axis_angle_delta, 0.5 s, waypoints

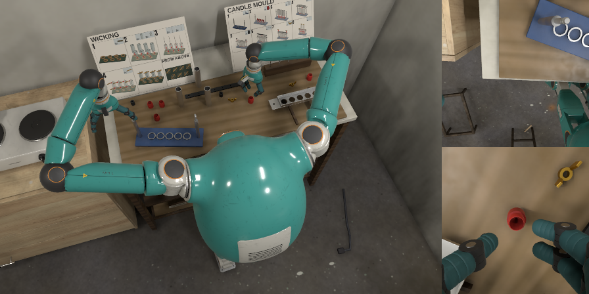R 448 -171 958, 0 0 -100, 86 52 0, 31, tips 0 -24 146, 12 23 147, -12 23 147. L 336 397 1123, 0 0 -100, 0 -100 0, 126, tips 0 75 145, 12 -74 147, -12 -74 147. Base. Camera -428 188 2193, 46 -11 -88, -27 -96 -2

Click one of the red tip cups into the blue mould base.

right position: 0.2 -0.4 -5.7; rotation: 0.03 -0.02 -1.00 2.8; gripper: 3.0; thumb: 0.0 0.0 0.0; index: 0.0 0.0 0.0; middle: 0.0 0.0 0.0
left position: 0.0 0.0 0.1; rotation: 0.01 -1.00 0.04 0.1
